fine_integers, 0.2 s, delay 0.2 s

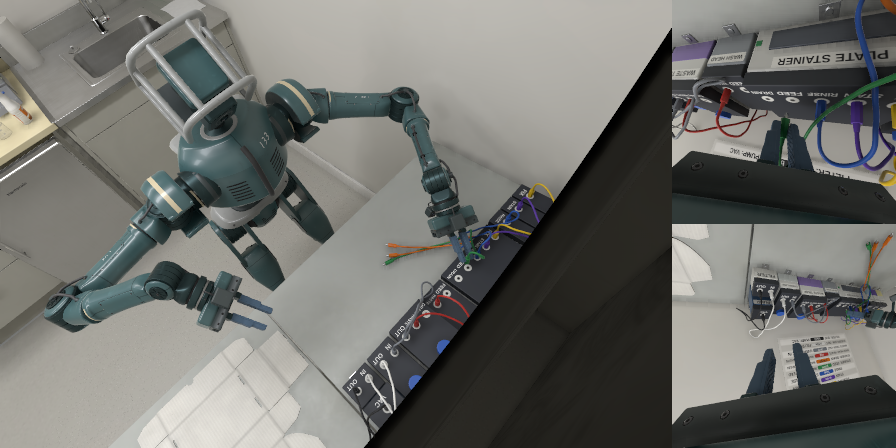R 455 -239 321, 70 41 -58, -50 87 1, 25. L 644 226 151, 73 -34 -59, 42 91 0, 11. Base. Camera 842 -210 1039, -50 27 -82, 69 70 -19
45544,-23891,32130,-5667,21322,2997,2526,64431,22591,15094,4827,21632,-2391,1124,0,0,0

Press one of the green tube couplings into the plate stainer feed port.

45538,-23865,32135,-5671,21317,2995,2526,64999,22783,14562,4738,21580,-2308,0,0,2,0
